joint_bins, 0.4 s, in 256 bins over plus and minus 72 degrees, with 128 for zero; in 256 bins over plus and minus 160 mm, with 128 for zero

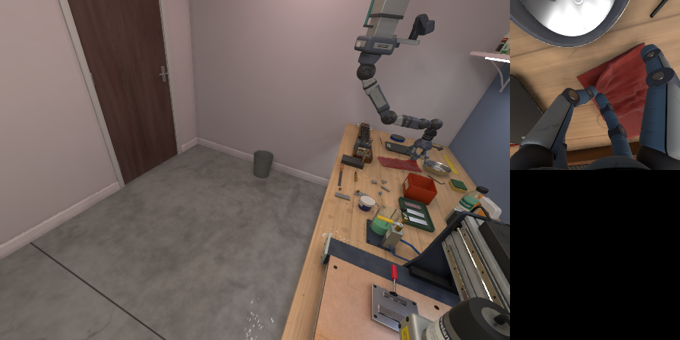R joints 20 37 63 -1 -101 153, 469 -170 854, -1 0 -100, -99 -13 1, 1, tips 0 -6 148, 90 0 145, 0 11 148, -90 0 145. Torso joints 492. Base. Camera -706 -1451 1503, 5 83 -56, 100 1 10

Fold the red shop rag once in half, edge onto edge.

125 132 117 128 136 131 1 128 128 128 128 128 128 128 128 128 128 128 128 128 128 128 128
